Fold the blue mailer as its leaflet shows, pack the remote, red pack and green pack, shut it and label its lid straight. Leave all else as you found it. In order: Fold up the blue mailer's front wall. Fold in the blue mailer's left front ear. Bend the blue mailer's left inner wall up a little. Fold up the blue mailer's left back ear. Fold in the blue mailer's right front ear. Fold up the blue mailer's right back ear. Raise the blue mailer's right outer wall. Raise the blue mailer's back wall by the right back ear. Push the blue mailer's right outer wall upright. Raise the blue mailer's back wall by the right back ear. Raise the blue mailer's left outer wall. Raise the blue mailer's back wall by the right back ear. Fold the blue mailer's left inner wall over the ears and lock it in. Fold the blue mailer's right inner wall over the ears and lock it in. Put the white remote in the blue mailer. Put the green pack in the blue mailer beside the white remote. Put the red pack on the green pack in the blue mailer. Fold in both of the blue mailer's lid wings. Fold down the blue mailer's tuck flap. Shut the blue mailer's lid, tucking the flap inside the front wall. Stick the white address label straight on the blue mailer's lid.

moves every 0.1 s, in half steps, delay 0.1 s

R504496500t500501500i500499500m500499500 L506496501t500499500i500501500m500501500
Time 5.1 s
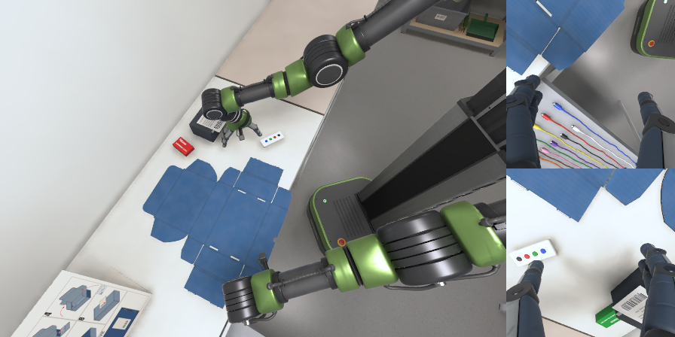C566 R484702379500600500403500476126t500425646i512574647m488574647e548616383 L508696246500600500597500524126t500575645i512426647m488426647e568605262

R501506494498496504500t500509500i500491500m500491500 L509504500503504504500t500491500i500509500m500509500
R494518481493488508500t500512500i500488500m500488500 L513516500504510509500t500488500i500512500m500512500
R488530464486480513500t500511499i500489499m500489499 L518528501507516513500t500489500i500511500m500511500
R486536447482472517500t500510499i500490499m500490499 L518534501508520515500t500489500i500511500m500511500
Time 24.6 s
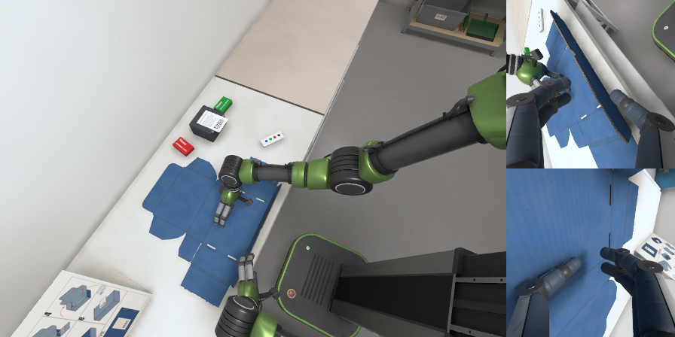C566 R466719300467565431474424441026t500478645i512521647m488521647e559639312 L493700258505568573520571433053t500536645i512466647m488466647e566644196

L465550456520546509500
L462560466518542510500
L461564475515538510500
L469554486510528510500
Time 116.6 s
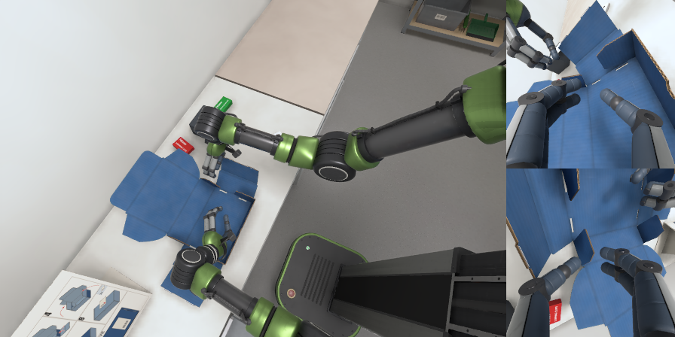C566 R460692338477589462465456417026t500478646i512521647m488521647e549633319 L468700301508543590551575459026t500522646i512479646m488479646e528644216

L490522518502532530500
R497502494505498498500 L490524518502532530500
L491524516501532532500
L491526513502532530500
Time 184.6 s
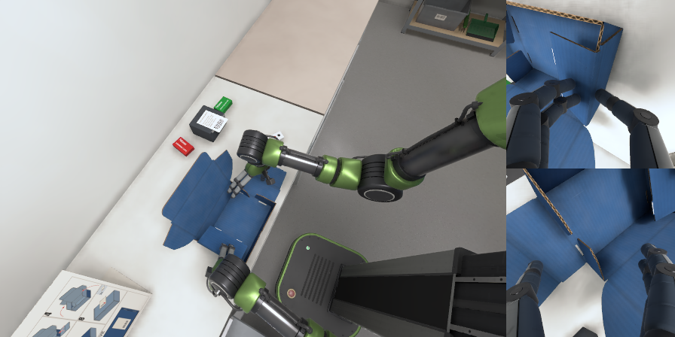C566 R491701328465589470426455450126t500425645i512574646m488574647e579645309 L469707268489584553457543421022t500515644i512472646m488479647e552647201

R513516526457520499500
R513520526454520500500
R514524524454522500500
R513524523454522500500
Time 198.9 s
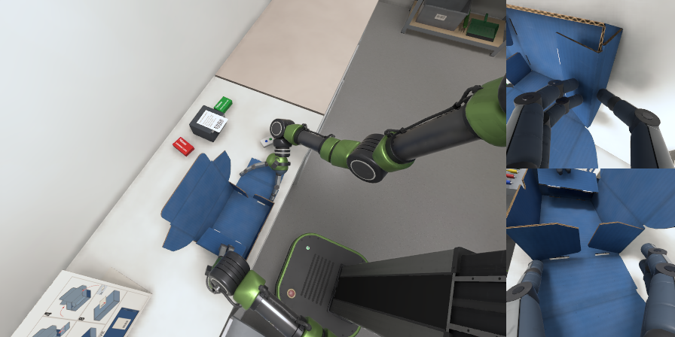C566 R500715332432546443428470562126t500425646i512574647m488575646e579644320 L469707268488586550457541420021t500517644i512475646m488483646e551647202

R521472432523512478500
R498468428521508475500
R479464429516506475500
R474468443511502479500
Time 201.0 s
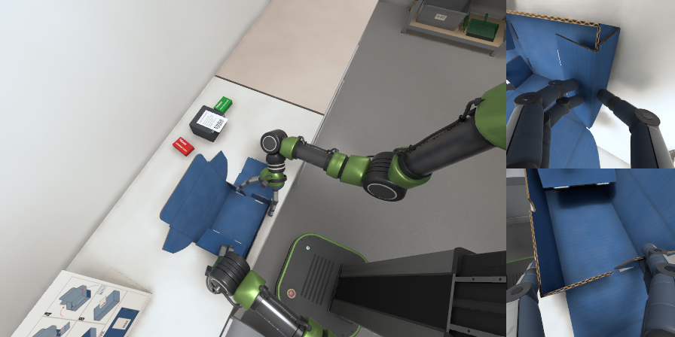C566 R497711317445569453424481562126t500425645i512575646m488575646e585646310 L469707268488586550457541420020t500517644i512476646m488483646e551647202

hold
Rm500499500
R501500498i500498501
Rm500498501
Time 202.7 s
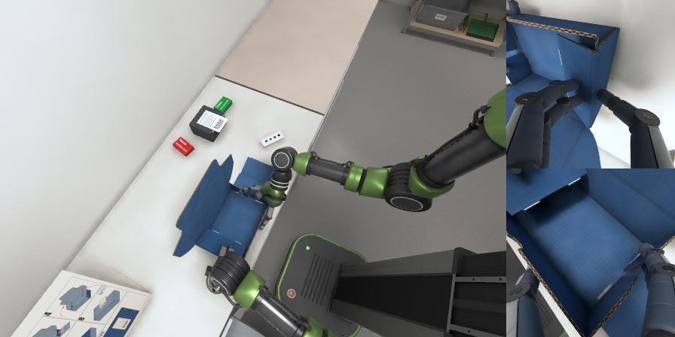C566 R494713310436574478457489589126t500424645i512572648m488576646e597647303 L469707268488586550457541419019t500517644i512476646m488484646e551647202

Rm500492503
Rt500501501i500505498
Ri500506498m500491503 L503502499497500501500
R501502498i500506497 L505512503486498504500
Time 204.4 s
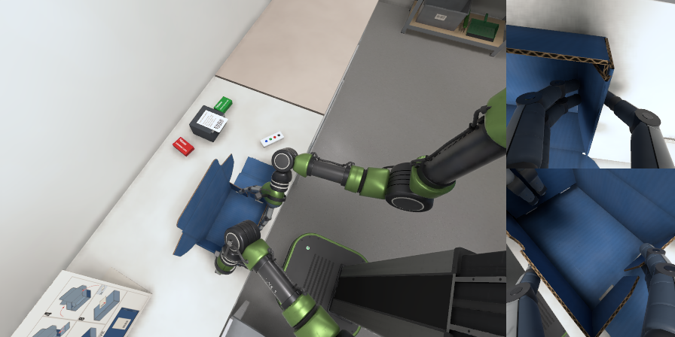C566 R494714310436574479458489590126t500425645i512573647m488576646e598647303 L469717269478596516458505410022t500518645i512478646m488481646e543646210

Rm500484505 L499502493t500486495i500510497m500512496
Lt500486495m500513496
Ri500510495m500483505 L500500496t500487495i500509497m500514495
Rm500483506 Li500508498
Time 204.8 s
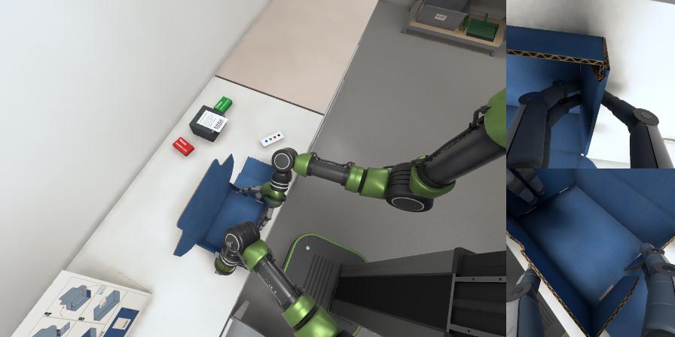C566 R494714310436574479458489590126t500425645i512573647m488576646e598647303 L469718269478596516458505410015t500514644i512481645m488483646e543646210

Ri500511495 L501498498t500488495i500508498m500514495
Lt500487495i500508498m500515495
Ri500512494m500482505 Lt500487494i500508497m500515494
Lt500487494i500509497m500516493
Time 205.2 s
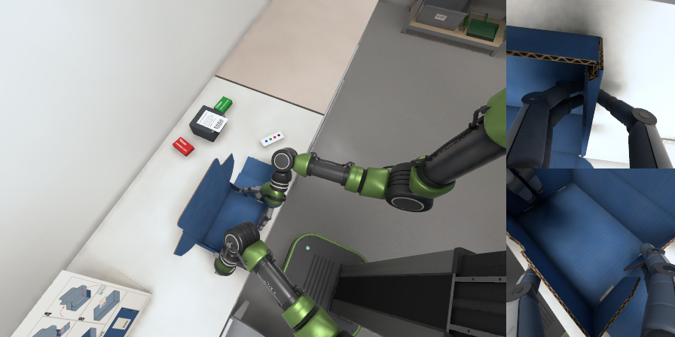C566 R494714310436574479458489590126t500425645i512573647m488576646e598647303 L469718268478596516458505410008t500511642i512485645m488486646e543646210

Lt500488495m500516493
Rm500482506 Lt500488495i500508497m500517492
R503500499498500499500i500502497m500485503 Lt500487495
R507498504498492499500t500501500i500490499m500484501 Li500509497
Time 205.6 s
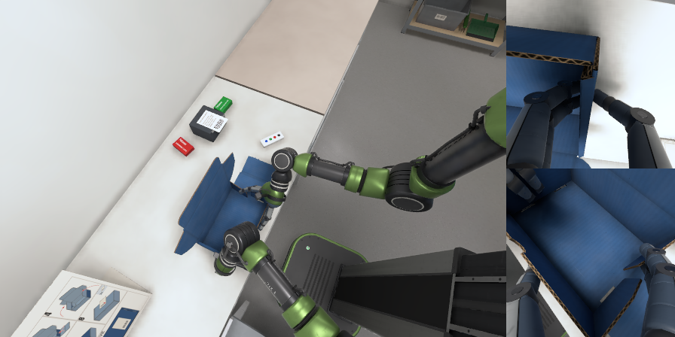C566 R494714310436574479458489590126t500425645i512572647m488576646e598647303 L469718268478596516457505410004t500508642i512487644m488488645e543646210

R512492507498482499500i500489500m500486501 Lm500518492
R516484509498476499500i500488500m500486501
R519474508499474502500i500488500m500486501
R521458507501474503500i500488500m500487500
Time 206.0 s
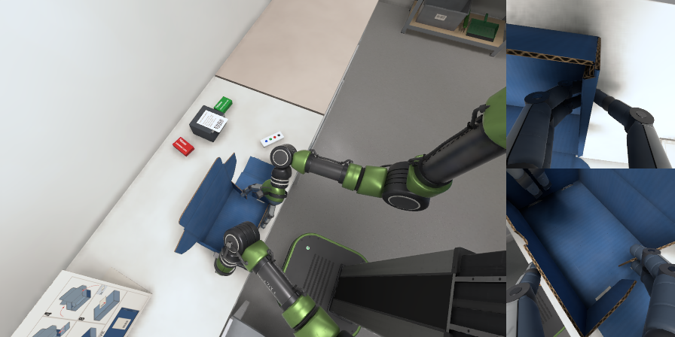C566 R496712311439574473450489586117t500425645i512558647m488561647e596647304 L469718268478596516457505410004t500508642i512487645m488488646e543646210

R528446504502476505500t500499500i500488500m500502500
R530436500504476509500i500488500m500506500
R528434495506478515500i500488500 Lt500492497i500506498m500515494
R515444492508480518500i500488500 Lt500493498i500505498m500514494
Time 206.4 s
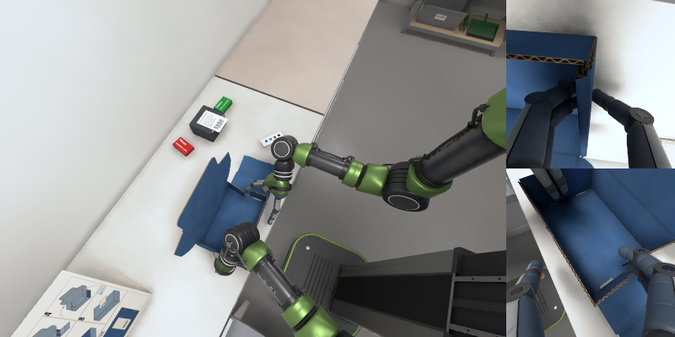C566 R499704311440572466439486578110t500425645i512543647m488559647e597647303 L469718268478596516458505410004t500508642i512487645m488488646e543646210

R503458490507484520500i500488500
R492468489508484518500i500488500 Lt500491497i500506498
R483474489508484518500i500488500
R480478487509482521500t500506502i500498499m500496500
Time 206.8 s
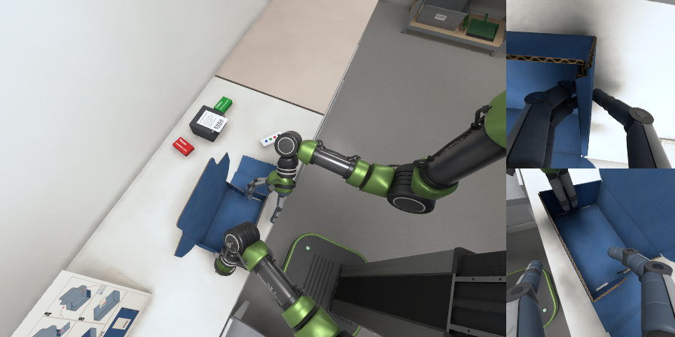C566 R500697310436568463434477571103t500424645i512529647m488560647e599647302 L469718268478596516458505410004t500509643i512487645m488488646e543646210

R478480486509480521500t500516504i500494498m500488501
R477480483509480521500t500507500i500496500m500494500
R477482483509480521500t500508498m500489500 Lm500515493
R475486484511480522500t500505497i500498501m500490499
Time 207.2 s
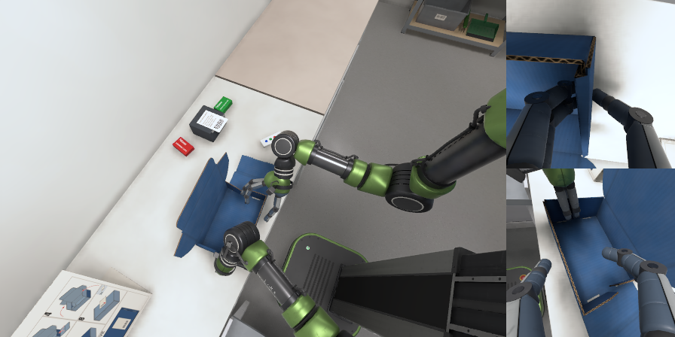C566 R496694307433562459430466563085t500435647i512523646m488552647e598647303 L469718268478596516458505410004t500509643i512487645m488488646e543646210

R475490484511478522500t500509499m500489500
R471492482510478524500t500511500m500488500
R471494482510478524500t500512500m500488500
R470496479512478525500t500512500m500488500
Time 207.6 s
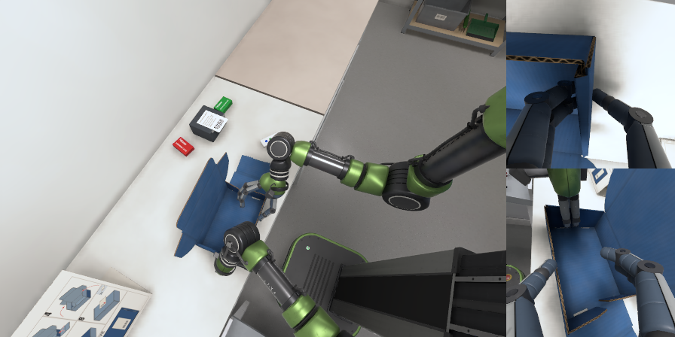C566 R491692305431557455428454552067t500446646i512522647m488538647e596647304 L469718268478596516458505410004t500509643i512487645m488488646e543646210

R470500479513478523500t500511500m500488500
R469502477513478523500t500512500m500488500
R469504478513478523500t500512500m500495500
R467506477513478523500t500512500m500495500
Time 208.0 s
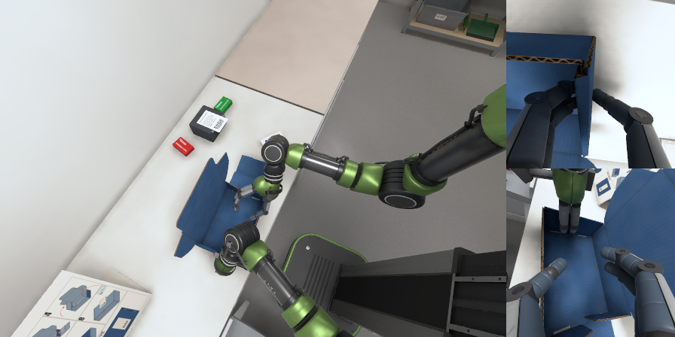C566 R486692302430551450429442540045t500461646i512521647m488524647e593647305 L469718268478596516458505410004t500509643i512487645m488488646e543646210

R467506477513478523500t500512500
R466508475514478524500t500507500i500498500
R464508474514476524500t500510497i500492498m500491498
R465510472514476524500t500504500i500501500m500500499
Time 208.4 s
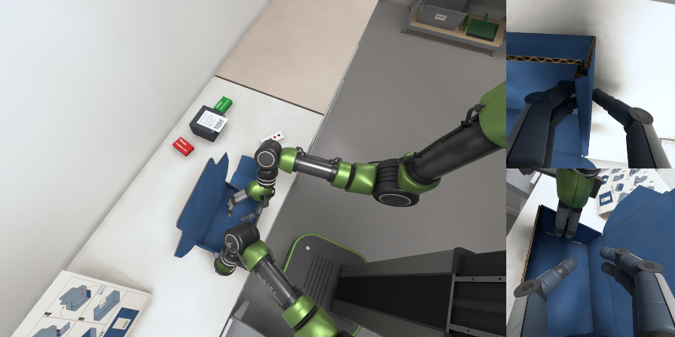C566 R481693298430546445433431527030t500473646i512520647m488521647e590647306 L469718268478596516458505410004t500509643i512487645m488488646e543646210

R463510471515476522500t500505499i500498499m500498499
R463510471514478521500t500500501i500504501m500504501
R462510470514478521500
R460510469515478522500
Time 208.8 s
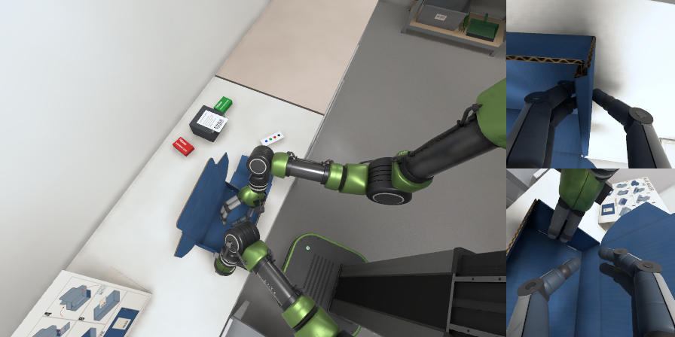C566 R475695294433542439439422513025t500478645i512520646m488520646e585646307 L469718268478596516458505410004t500509643i512487645m488488646e543646210

R459508466515478522500
R458506464515478522500 Lt500492497m500516492
R458504464515478522500
R456502463515478522500
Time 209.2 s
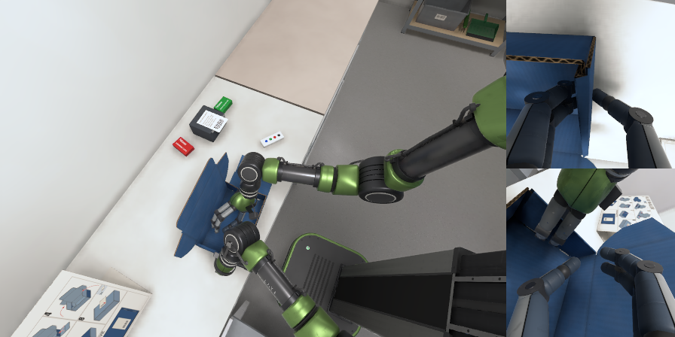C566 R468697288435539434449414500027t500477645i512521647m488521647e579645307 L469718268478596516458505410004t500509643i512487645m488488646e543646210

R456502460516478520500
R455500457515478519500
R454498455516480518500
R454496455517480518500
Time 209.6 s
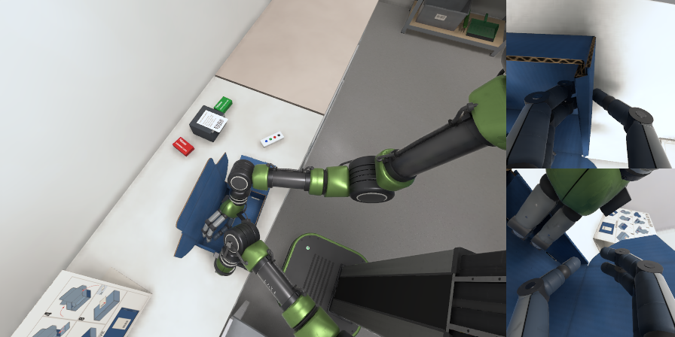C566 R461697282439538430459410487027t500477645i512521647m488521647e573644307 L469718268478596516458505410004t500509643i512487645m488489646e543646210

R456496456516480518500
R467496468511486513500
R483496482507492508500
hold
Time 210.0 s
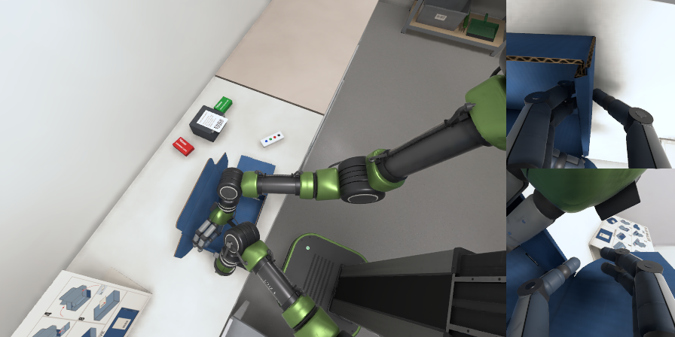C566 R454697276443538427469408476027t500477645i512521647m488521647e565642306 L469718268478596516458505410004t500509643i512487645m488489646e543646210

hold
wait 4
R502498501
hold
R502498501
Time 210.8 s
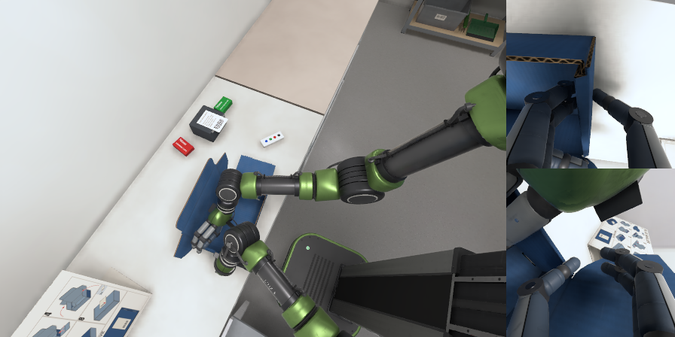C566 R454697275443538427470408475027t500477645i512521647m488521647e565642306 L469718268478596516458505410004t500509643i512487645m488489646e543646210

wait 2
R502504496508490502500 L503502499
R503508490517480502500 L503504499
R503512486525472504500
R504514484527472505500
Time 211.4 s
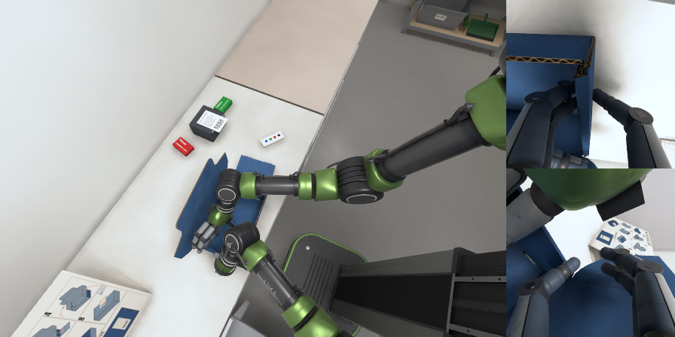C566 R454697275446540426472409471027t500477645i512521647m488521647e564641306 L469718268478596516458505410004t500509643i512487645m488489646e543646210

R507518492524476506500
R507520499520484504500 L501502498t500490496i500507498m500518491
R507522504514490503500 Lt500487495i500509497m500519490
R506522506 Lt500486493i500511496m500521489
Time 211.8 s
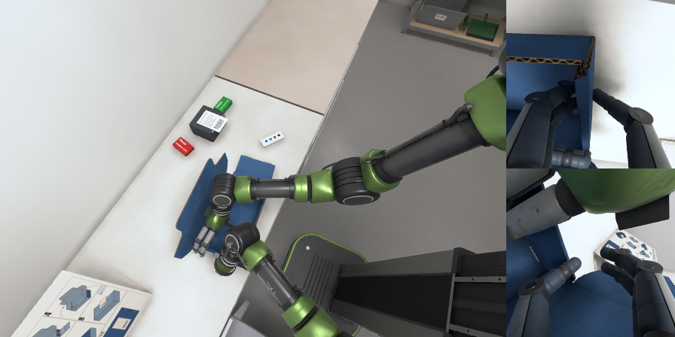C566 R455700273455548425479413456024t500480645i512521647m488521647e561640305 L469718268478596516458505410004t500509643i512487645m488489645e543646210

R506524506t500494502
R505524507t500491503
R506522506t500487504
Rt500483505
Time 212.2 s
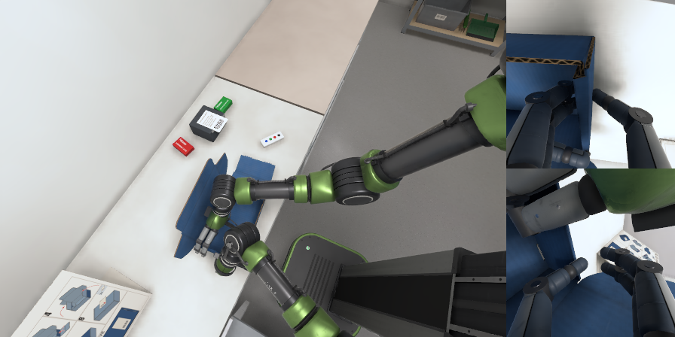C566 R455702274456551426481414453016t500489642i512521647m488521647e560640305 L469718268478596516458505410003t500508643i512487645m488489645e543646210

Rt500479506
Rt500476506
Rt500473506
Rt500470506
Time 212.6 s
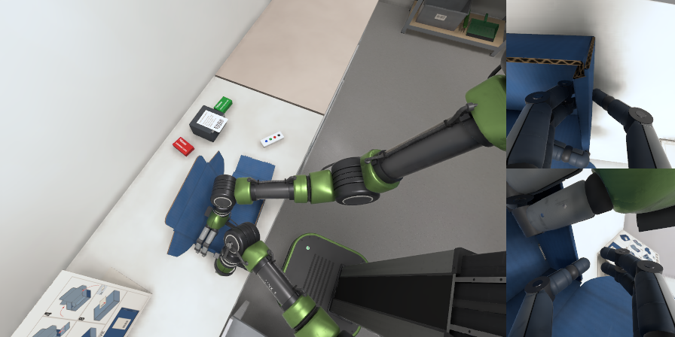C566 R455703274456550426482414453014t500490641i512521647m488521647e560640305 L469718268478596516458505410003t500508643i512487645m488489645e543646210

Rt500468506
Rt500466506
Rt500465506
Rt500463506
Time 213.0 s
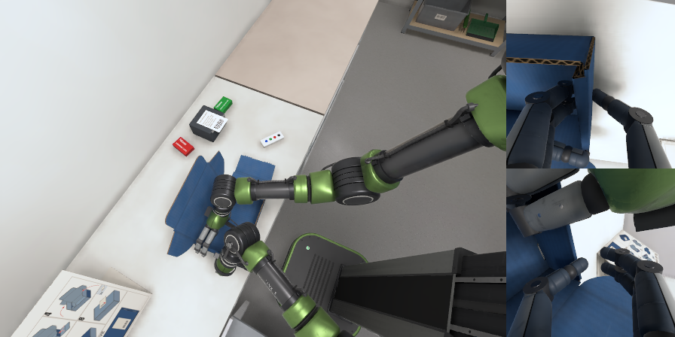C566 R455702274456550426482414453017t500487642i512521647m488521647e560640305 L469718268478596516458505410003t500508643i512487646m488489646e543646210

Rt500461505
Rt500460505
Rt500459504 L502500501t500489495i500510496m500519490
L502498501t500496498i500504498m500509496
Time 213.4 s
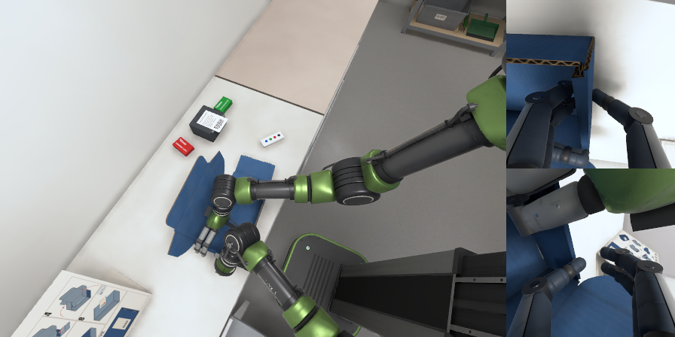C566 R455702274456550426482414453020t500485644i512521647m488521647e560640305 L469718268478596516458505410004t500508643i512486646m488488646e543646210

L502494501t500501500i500499500m500499500
Lt500502500i500498500m500498500
Lt500502500i500498500m500498500
hold
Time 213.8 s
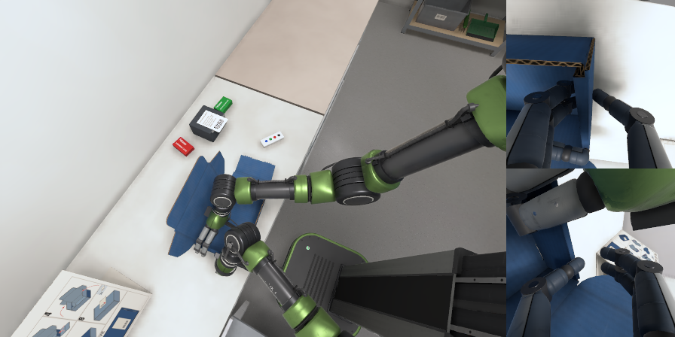C566 R455701274456550426482414453021t500483644i512521647m488521647e560640305 L470718268478596516458505410008t500510643i512485646m488486646e543646210

hold
Li500501500
Lt500503501m500499500
Lt500505501i500500501m500498500
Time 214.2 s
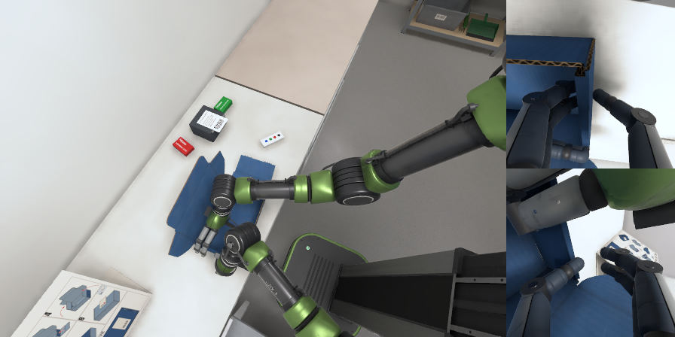C566 R455701274456550426482414453021t500483644i512521647m488521647e560640305 L470717268478596516458505410010t500511643i512484646m488486646e543646210

Lt500502502i500501501m500501501
R505514503 Lt500499502i500504501m500504501
R503502499 Li500505500
R504500497 Lt500496501i500501500m500506500
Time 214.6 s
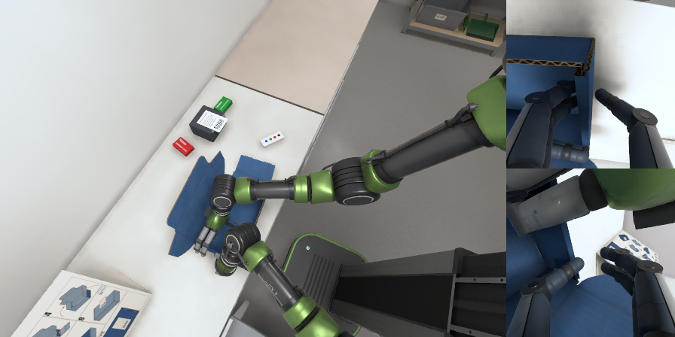C566 R455701274456550426482414453022t500482644i512521647m488521647e560640305 L470717268478596516458505410012t500514645i512485647m488486647e543646210

Lt500495500m500501499
Lt500494500i500500499
Rt500471501 Lt500497499i500504499m500504499
Rt500473501 Lt500490495i500511496m500512496
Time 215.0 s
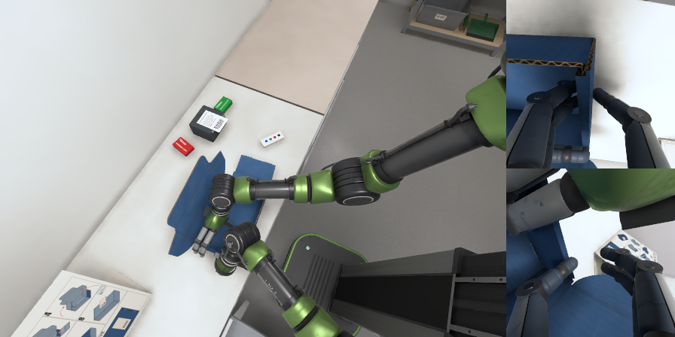C566 R454699273456550426481414453031t500473646i512521647m488521647e560640305 L469717268478596516458505410007t500510646i512485647m488486647e543646210

Rt500474501 Lt500483490i500517493m500519493
Rt500475501 Lt500482490i500517493m500518492
Rt500476502 Lt500493497i500506498m500507498
Rt500477502 Lt500501501i500498500m500498500
Lt500503501i500497500m500497500
Rt500478502 Lt500504500i500496500m500496500
Rt500479502 Lt500504500i500496500m500496500
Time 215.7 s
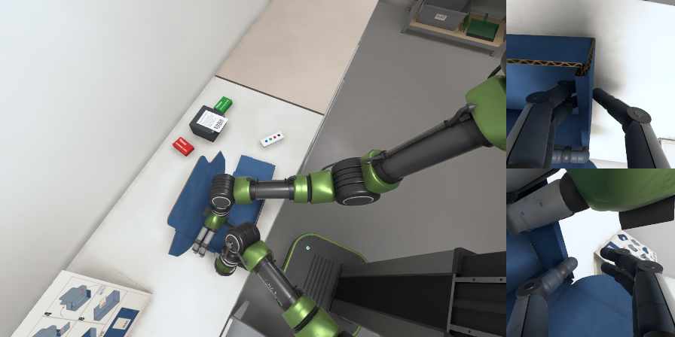C566 R454699273456550426481414453031t500474646i512521647m488521647e560640305 L469717268478596516458505410008t500511646i512485647m488486647e543646210

Rt500480502 Lt500507500i500496500m500496500
Rt500480502 L500500500t500505500i500499500m500499500
Rt500481502 Li500501500
Rt500481502 Li500502500
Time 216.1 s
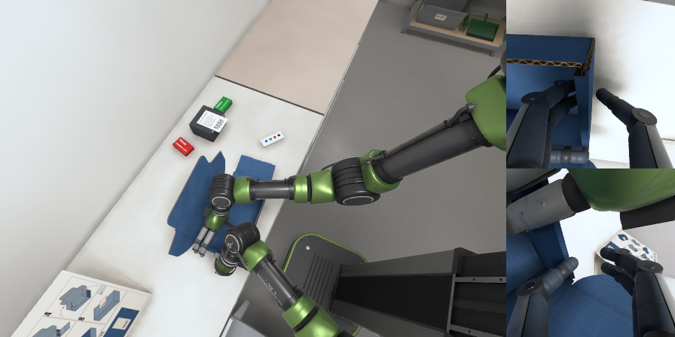C566 R454699274456551426481414452030t500475646i512521647m488521647e560640305 L469718268478596516458505410019t500518646i512481647m488483647e543646210

Rt500482502 Lm500501500
hold
Rt500483502 Lm500500499
hold
Rt500484501
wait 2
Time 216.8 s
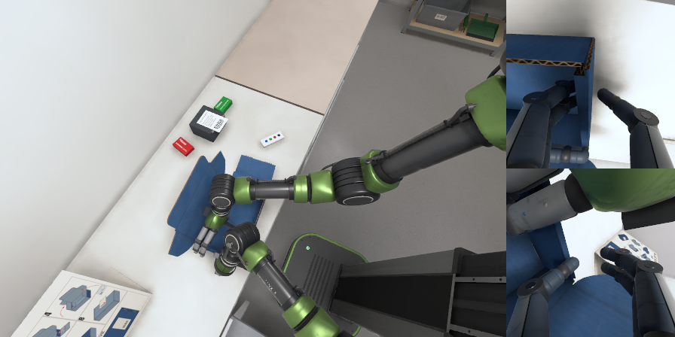C566 R454700274456551426481414452028t500476646i512521647m488521647e560640305 L469718268478596516458505410018t500518646i512483647m488483646e543646210

Rt500484502
hold
hold
Rt500485502 L504500497
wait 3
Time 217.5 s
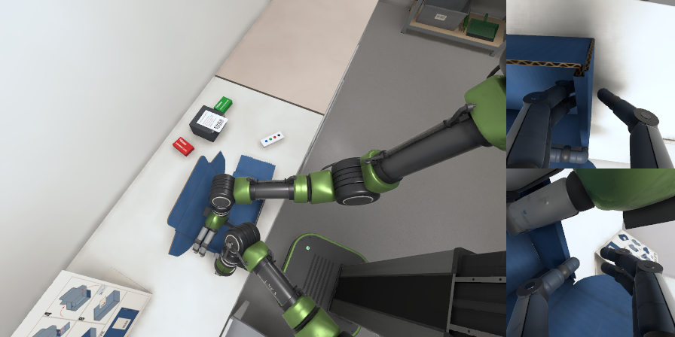C566 R454700274456551426481414452028t500476645i512521647m488521647e561640305 L469718268478596516458505410018t500518646i512483647m488483646e543646210

Rt500486503
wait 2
Rt500486502
Lt500494500i500506500m500505500
Rt500486502
